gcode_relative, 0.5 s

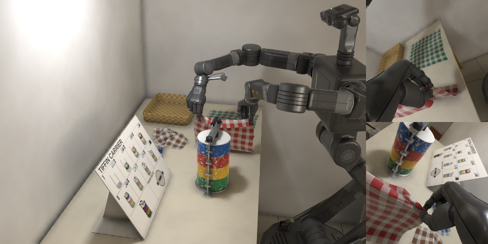R 590 -97 183, 0 0 -100, 39 92 0, 0, tips 17 38 123, 18 52 124, 6 45 63, -10 43 56, -22 42 51. L 363 -45 183, 0 0 -100, -2 100 0, 0, tips 15 -42 122, 21 -54 125, 5 -53 125, -12 -49 122, -28 -50 110. Base. Camera 709 1528 954, -3 -90 -44, -100 3 0

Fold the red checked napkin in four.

T1 G91 G1 X0.2 Y-0.1 Z46.2
T2 G91 G1 X-0.4 Y0.2 Z45.4
